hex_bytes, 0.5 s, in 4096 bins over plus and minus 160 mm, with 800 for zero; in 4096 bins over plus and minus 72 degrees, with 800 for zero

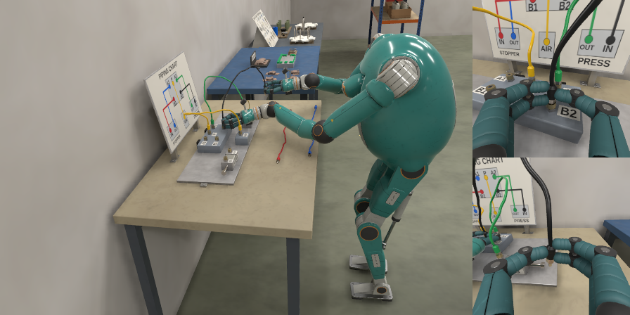R 85 614 1815, -98 14 12, 12 0 99, 5, tips 0 -13 129, 12 9 130, -12 10 131. L -119 676 1588, -98 16 -6, -6 3 100, 6, tips 0 13 129, 12 -11 130, -12 -10 132. Base. Camera 1604, -4 48 88, 100 8 0

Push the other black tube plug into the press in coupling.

800800800800800800FFF8008008008008008008008008007F7802807800800800FFF8008B589C80075B86680074F882800800800
